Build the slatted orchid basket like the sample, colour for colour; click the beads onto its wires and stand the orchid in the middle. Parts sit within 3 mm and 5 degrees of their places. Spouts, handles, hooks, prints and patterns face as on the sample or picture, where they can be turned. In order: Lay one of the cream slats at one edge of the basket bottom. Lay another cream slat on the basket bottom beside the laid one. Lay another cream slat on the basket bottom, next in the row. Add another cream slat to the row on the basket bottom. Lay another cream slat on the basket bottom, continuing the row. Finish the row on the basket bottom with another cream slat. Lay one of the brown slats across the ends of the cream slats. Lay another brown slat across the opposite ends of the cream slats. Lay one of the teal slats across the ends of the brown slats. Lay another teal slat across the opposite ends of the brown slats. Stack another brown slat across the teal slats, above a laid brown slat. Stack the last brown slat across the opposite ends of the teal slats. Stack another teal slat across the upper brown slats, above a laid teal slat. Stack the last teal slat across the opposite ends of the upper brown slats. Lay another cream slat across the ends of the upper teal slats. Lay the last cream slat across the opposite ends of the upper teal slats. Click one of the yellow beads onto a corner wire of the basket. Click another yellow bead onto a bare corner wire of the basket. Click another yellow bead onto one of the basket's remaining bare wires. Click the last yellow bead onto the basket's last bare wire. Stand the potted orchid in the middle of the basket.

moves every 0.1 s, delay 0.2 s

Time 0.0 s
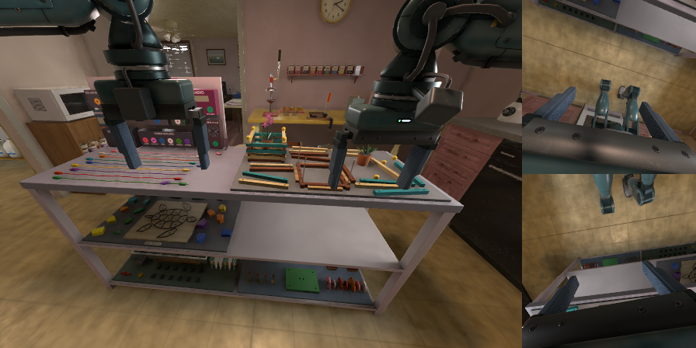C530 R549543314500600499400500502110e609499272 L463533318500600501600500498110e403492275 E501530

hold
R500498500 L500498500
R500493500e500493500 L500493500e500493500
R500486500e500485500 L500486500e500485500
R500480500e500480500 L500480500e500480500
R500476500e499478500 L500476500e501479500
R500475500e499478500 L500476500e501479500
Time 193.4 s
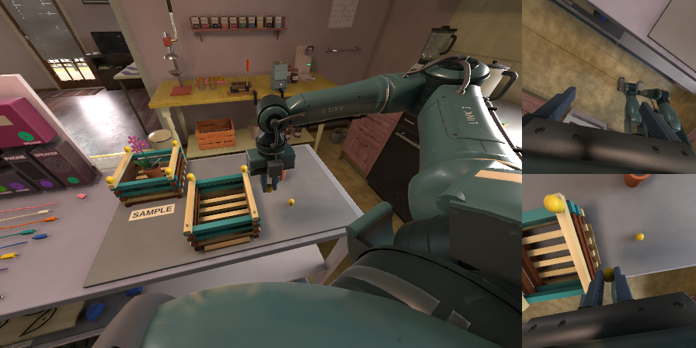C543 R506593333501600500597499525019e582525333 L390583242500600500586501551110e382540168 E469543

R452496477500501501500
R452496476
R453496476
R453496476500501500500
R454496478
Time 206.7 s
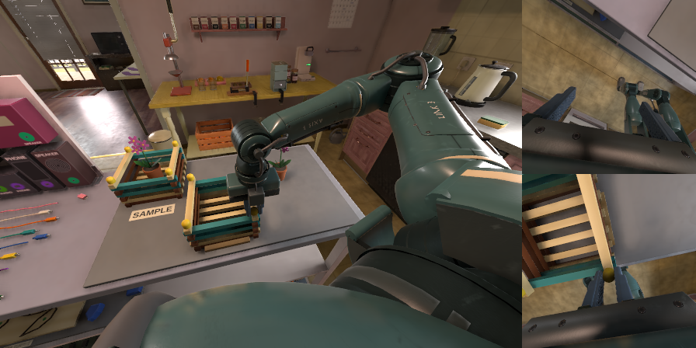C543 R498597318501600501598499522019e568524338 L390583242500600500586500551110e382540168 E469543

hold
hold
R500498500500500500509
R500496500
R500495500
R500495500
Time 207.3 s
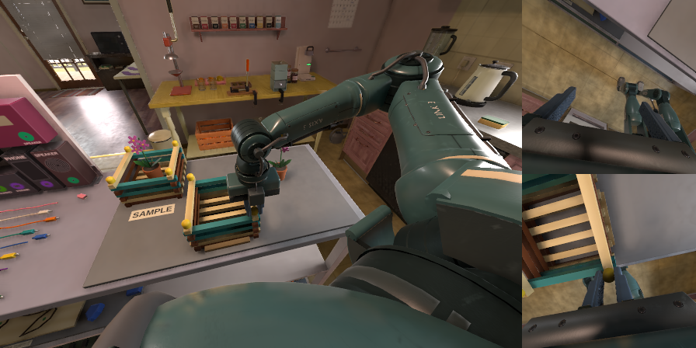C543 R499597318501600500598499522019e568524338 L390583242500600500586500551110e382540168 E469543

hold
hold
hold
R500499500500500500509
hold
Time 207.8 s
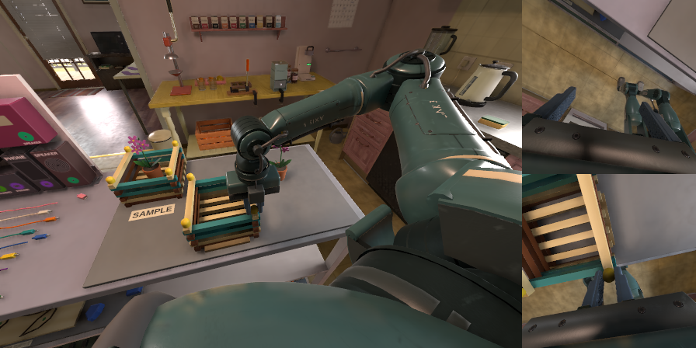C543 R498596318501600500598499522020e569524338 L390583242500600500586500551110e382540168 E469543

hold
R500502500
R500505499
R500504500
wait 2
R499500501500500500514
hold
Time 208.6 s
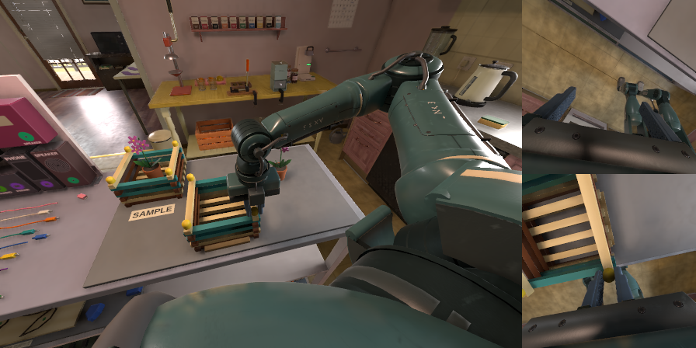C543 R499597318501600500598499522020e568524338 L390583242500600500586500551110e382540168 E469543

R500500500
hold
R501499504501503500540
R501497511503508501540
R502496518506512501540
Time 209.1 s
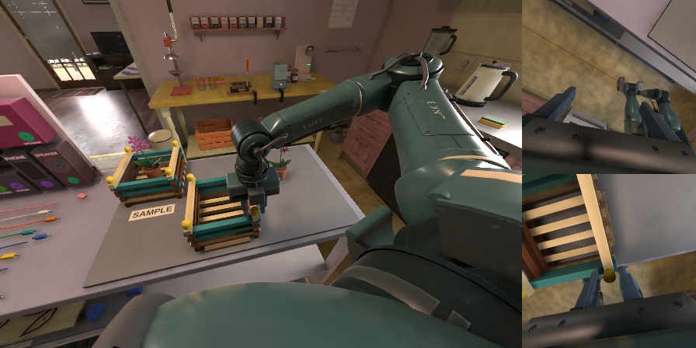C543 R499597318501600500598499522038e568524338 L390583242500600500586500551110e382540168 E469543

R503494523508515501500e505493497
R504493525508517500500
R504493526508517500500
R504494526508517499500
R504493526508517499500
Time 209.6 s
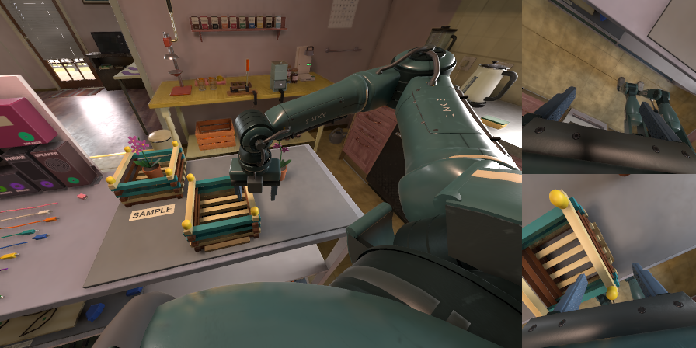C543 R500594329502599512600499496082e571522337 L390583242500600500586500551110e382540168 E469543

R504493525508517498500
R505493525508517498500
R505493525508517497500
R505492525508517497500
R505492525508517496500e488493501
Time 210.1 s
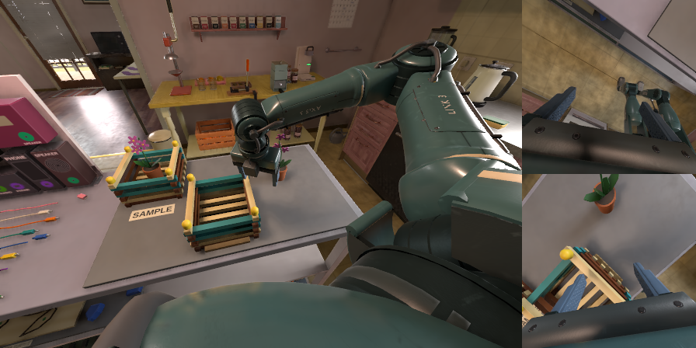C543 R503591343511596525593499464082e570520337 L390583242500600500586500551110e382540168 E469543

R506493524507517496500e487491500
R506493524507517495500e486494501
R506492524507517495500e485497502
R505493523506517495500e484497502
R506493523506517494500
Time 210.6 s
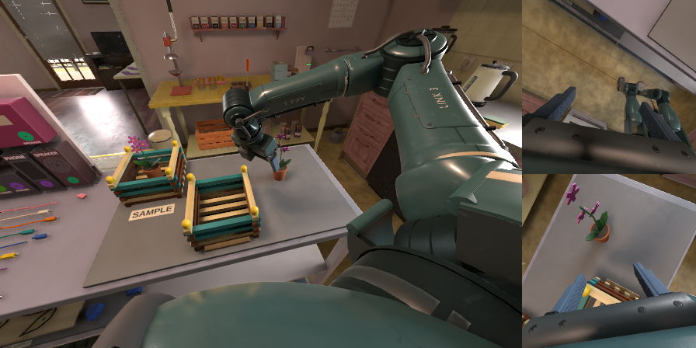C543 R506586357528590532577499436082e564517337 L390583242500600500586500551110e382540168 E469543

R506494523505517494500
R506496523505517493500
R506501522505517493500
R506506522504517493500
R505517520503515493500
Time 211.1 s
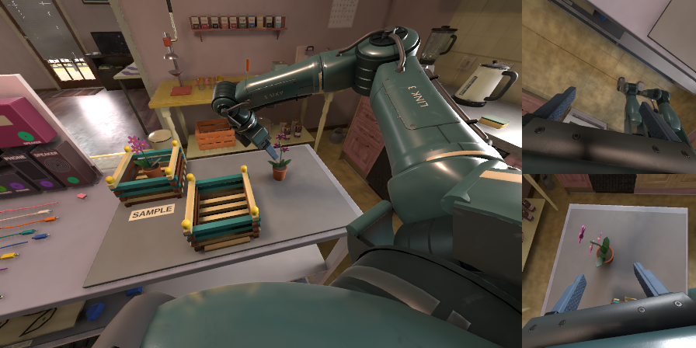C543 R509583369549583528552499414082e554516338 L390583242500600500586500551110e382540168 E469543

R504531516503512494500
R502534510502508497500
R501528505501503499500
R501517501
R500507500
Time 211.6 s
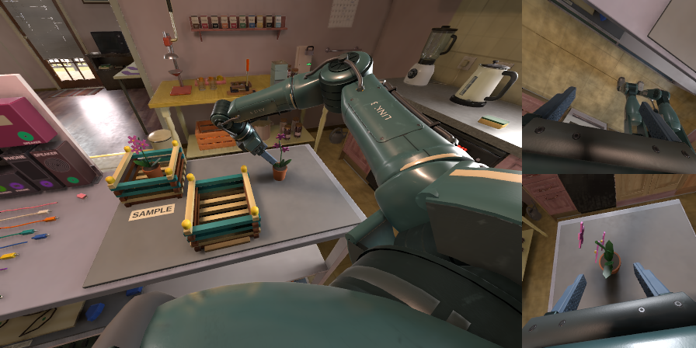C543 R512596378562576519531499405082e543525340 L390583242500600500586500551110e382540168 E469543

hold
R499500500500500500500
hold
hold
R505506501
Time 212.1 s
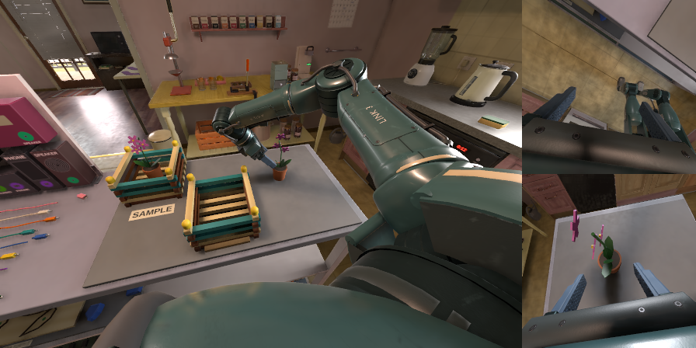C543 R512599378562576520531500405082e542527341 L390583242500600500586500551110e382540168 E469543

R511513503
R516519505
R518522506
R517522506
R516520505
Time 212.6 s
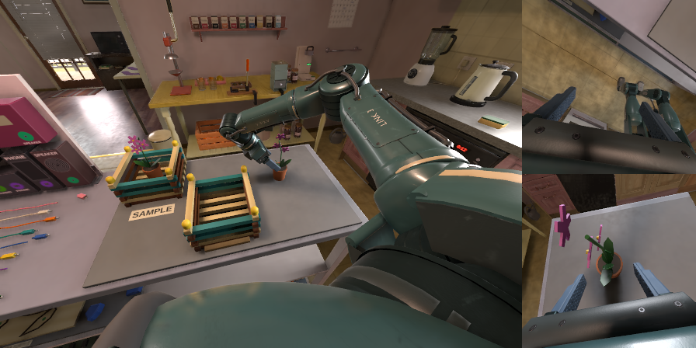C543 R517605379562576520531499405082e544529341 L390583242500600500586500551110e382540168 E469543

R513516504
R510512503
R505507502
hold
hold
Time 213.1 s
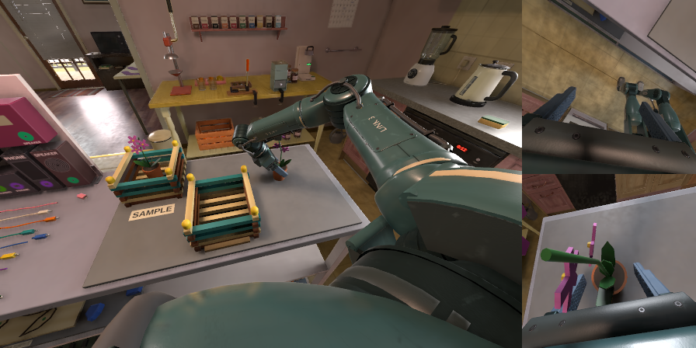C543 R524613381562576520531499405082e548534342 L390583242500600500586500551110e382540168 E469543

R500499500500499500496
hold
R500500500500500500496
hold
R500500500500500500496
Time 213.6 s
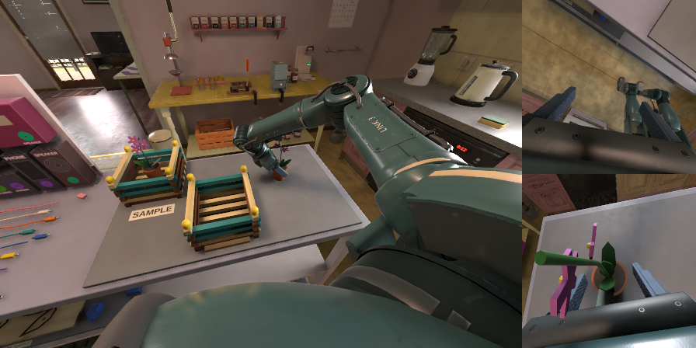C543 R524614382562576520532499405075e548534342 L390583242500600500586500551110e382540168 E469543

hold
R500500500500500500496
hold
R500500500500500500496
hold
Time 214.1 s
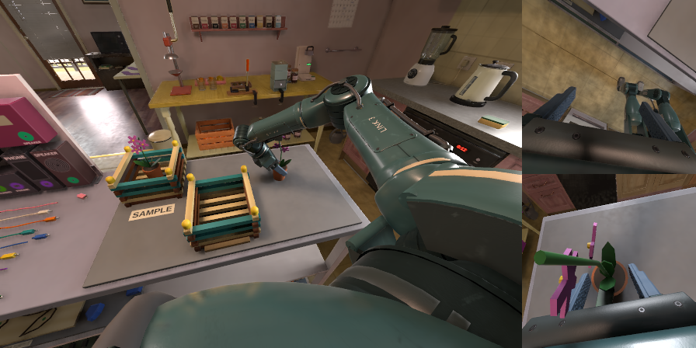C543 R524614382562576520532499405066e548534342 L390583242500600500586500551110e382540168 E469543

R500500500500500500496
hold
R500500500500500500496
hold
R500500500500500500496
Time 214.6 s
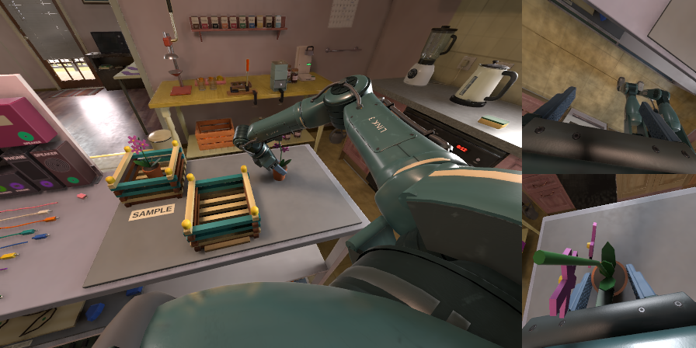C543 R524614382562576520532499405058e548534342 L390583242500600500586500551110e382540168 E469543

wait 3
R500491500
R500481500
R499467500
R500457500
R498451499500497500500
R496450497500492500500
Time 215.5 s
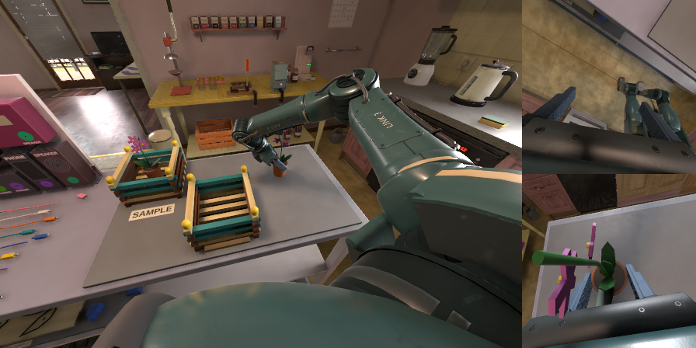C543 R524606382562576520532499405057e550530341 L390583242500600500586500551110e382540168 E469543

R494458495500487500500
R492467494500484500500
R490477494500482499500
R489483495500481499500
R490488494500482500500
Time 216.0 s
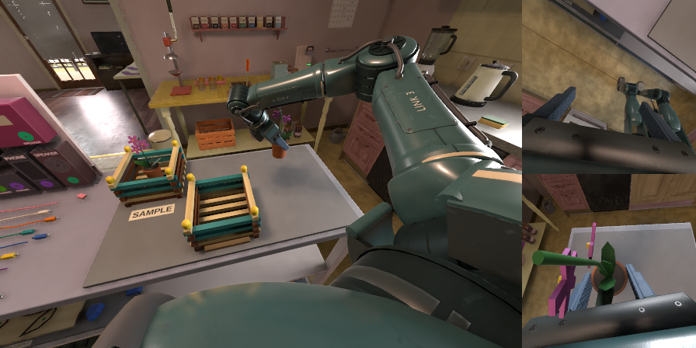C543 R521583380557576531548499412057e557518339 L390583242500600500586500551110e382540168 E469543

R490491493500482500500
R489493493500481500500e509492496
R489494493500481500500e509493496
R489496493500482500500e510496496
R489498493500482500500e510499497
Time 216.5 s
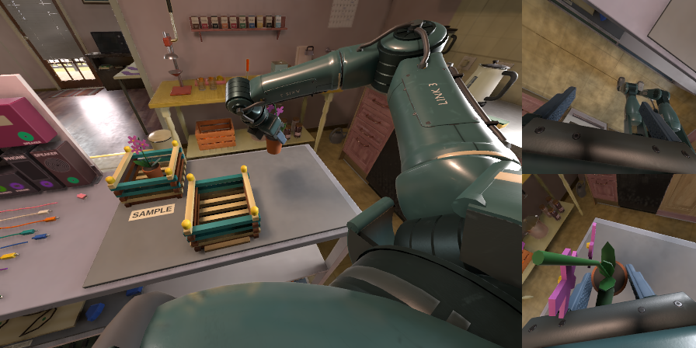C543 R515576376543576549576499435057e563514336 L390583242500600500586500551110e382540168 E469543

R489498493500481500500e511499497
R489498493500481500500e512497496
R489498492500482500500e512501497
R488498492500482500500e512502497
R488499492500481500500e512502497
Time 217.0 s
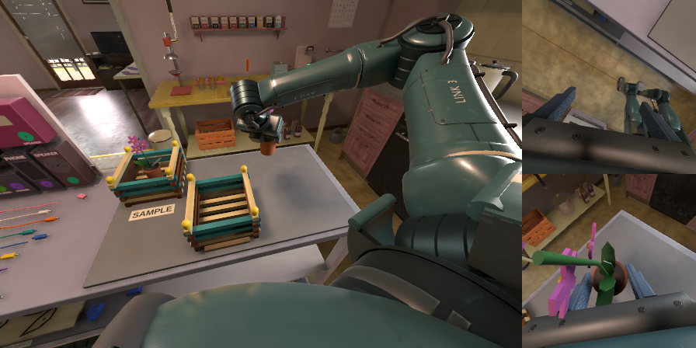C543 R509575373523576560594499465057e568512334 L390583242500600500586500551110e382540168 E469543

R489499491500481500500e513501496
R489498491500481500500e513501496
R488498491499482500500e513502496
R488498491499482500500e513503496
R489499490500481500500e513505496
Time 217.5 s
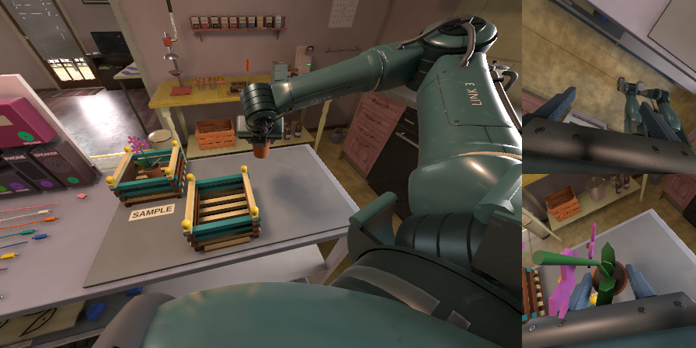C543 R503574368501576564600499500057e575513332 L390583242500600500586500551110e382540168 E469543

R489498491500481501500e513504495
R489499491500482501500
R489499490500482500500
R488498489500481500500
R489498489500481500500
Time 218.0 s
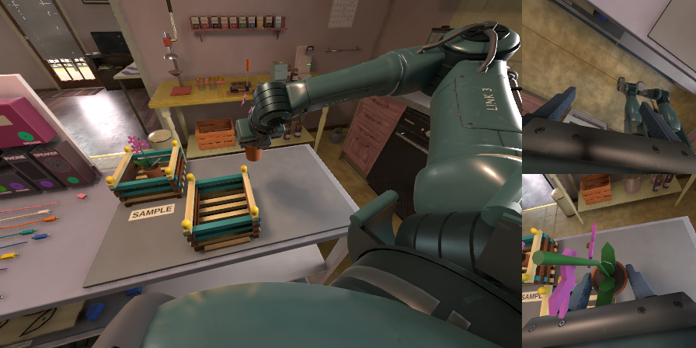C543 R496574363478577560594500534057e582515330 L390583242500600500586500551110e382540168 E469543

R489498490500481500500
R489498489500481500500
R489499489500482500500e507501497
R490499489500482500500e506500497
R490498489500481500500e506501497
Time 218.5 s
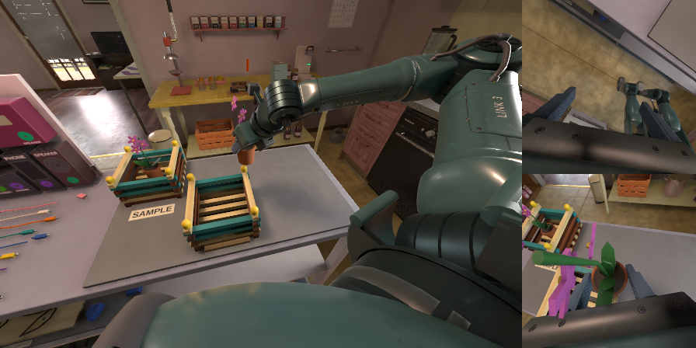C543 R490573357459577548576500565057e587518328 L390583242500600500586500551110e382540168 E469543

R490498489500481500500
R490498489500481500500
R490499488500481500500
R490499488500481501500
R491498489500482501500
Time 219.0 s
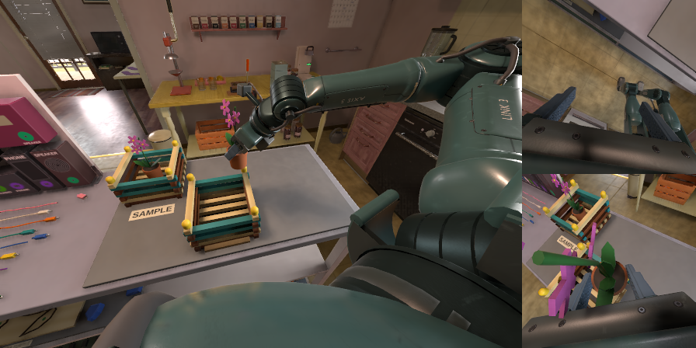C543 R485572352446577533551500586057e589519327 L390583242500600500586500551110e382540168 E469543

R491498488500482500500
R491498488501481500500
R491499488501481500500
R492500488500481500500
R492501488500481500500
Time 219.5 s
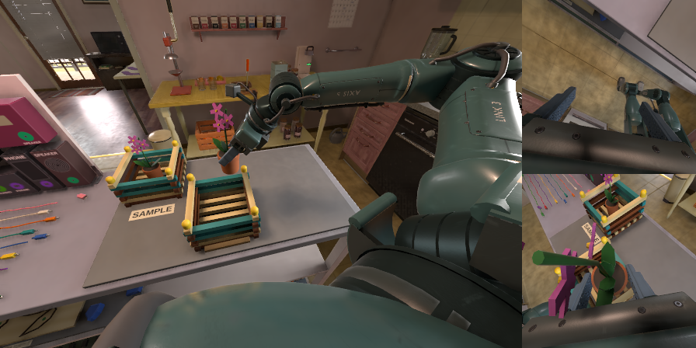C543 R479572345437577509515500599057e588521329 L390583242500600500586500551110e382540168 E469543

R492502488500481500500e489501506
R492504488500481500500
R492508488500481500500
R493513489500482500500
R494523490501484500500
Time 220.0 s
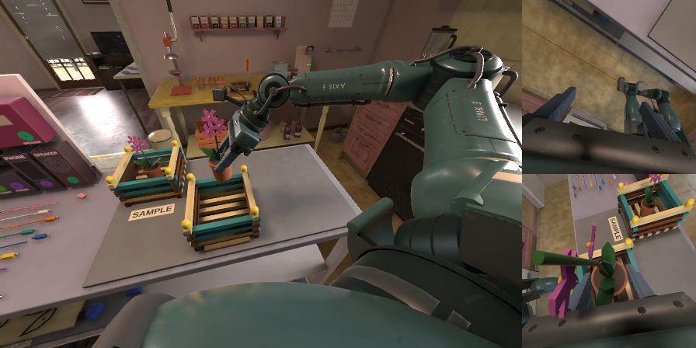C543 R475572339437577488483501599057e582522332 L390583242500600500586500551110e382540168 E469543

R495530491501487500500
R497528495500492500500
R499521498
R500512500
hold
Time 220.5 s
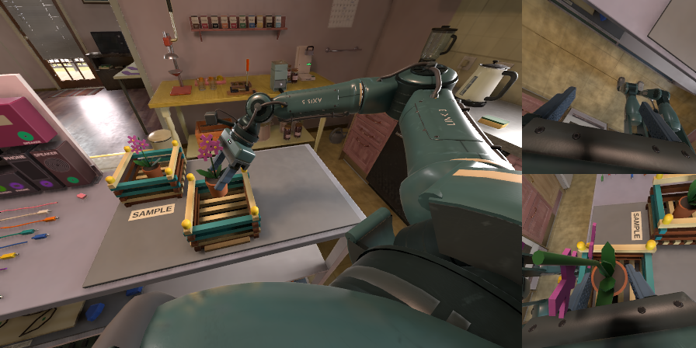C543 R472585333443577470454501589057e575528336 L390583242500600500586500551110e382540168 E469543

hold
hold
R501507500
R501517500
R501525500e496506502
